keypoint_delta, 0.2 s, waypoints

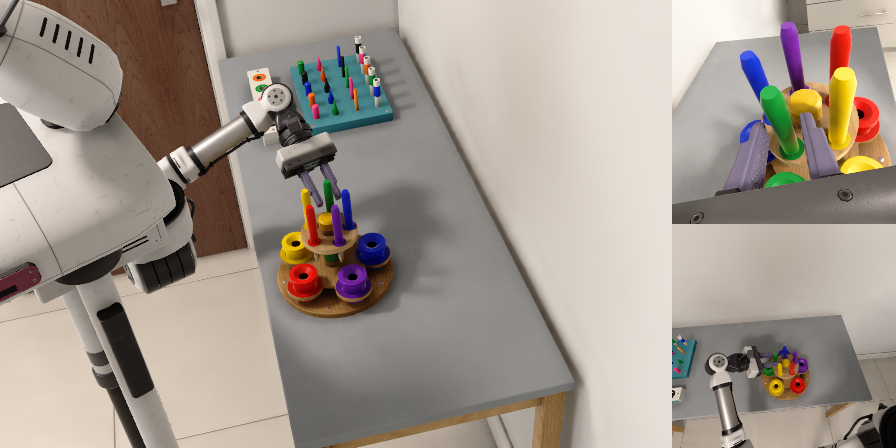R -128 1162 1369, 40 50 -77, -89 0 -46, 30. Base. Camera 1334, -6 67 74, 100 10 0

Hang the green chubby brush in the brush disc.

R495489509 B500500500
